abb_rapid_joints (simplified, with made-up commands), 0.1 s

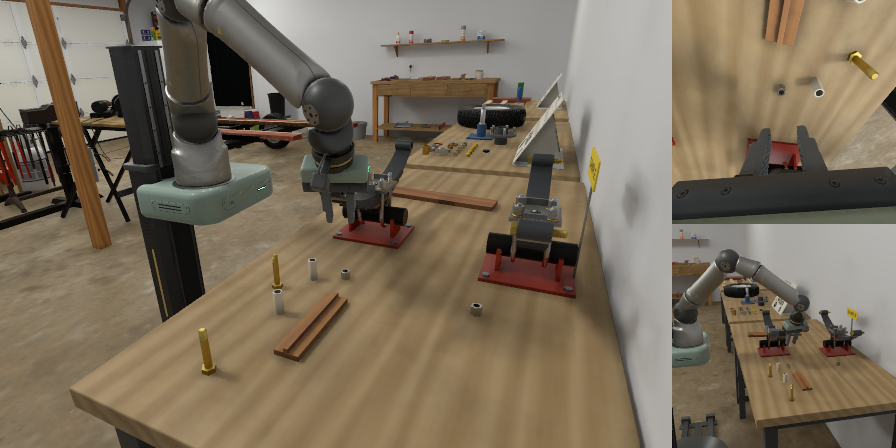R joints 49 43 32 90 -5 65 -125, 526 -178 947, -10 36 -93, -96 -28 0, 29. Torso joints 534. Base. Camera 829 -833 1216, -40 84 -37, 91 42 -3
MoveAbsJ [48.9,43.5,32.3,90.4,-4.5,65.2,-125.1], v10, fine, tool0;
g_MoveTo 29.0;
Set_torso [533.6];
Set_base [0.0,0.0,0.0];

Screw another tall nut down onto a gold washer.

MoveAbsJ [48.1,47.2,31.0,91.7,-6.0,60.1,-125.3], v300, fine, tool0;
Set_base [0.0,0.2,0.0];
